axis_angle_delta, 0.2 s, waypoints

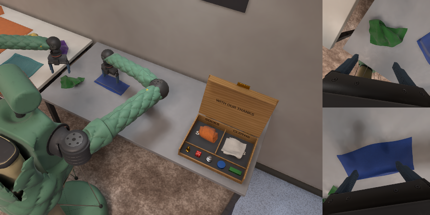R 786 46 858, 0 0 -100, -12 -99 0, 107. L 608 315 962, -13 -7 -99, 45 -89 0, 98. Base. Camera -353 -814 2258, 58 23 -78, 42 -91 4

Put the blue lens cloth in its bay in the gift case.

right position: 0.1 0.0 -1.6; rotation: -0.14 -0.97 -0.21 0.1
left position: 0.0 0.0 0.0
base: 0.0 0.0 0.0
